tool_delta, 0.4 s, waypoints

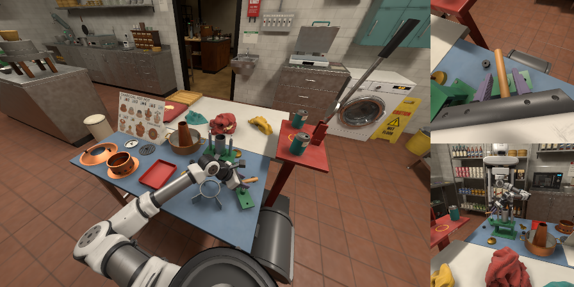R 131 551 375, 69 70 17, 25 -1 -97, 42. Base. Head 7 41. Camera 675, 0 66 76, 100 0 0

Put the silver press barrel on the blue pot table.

R507462436515500485523 B500500500
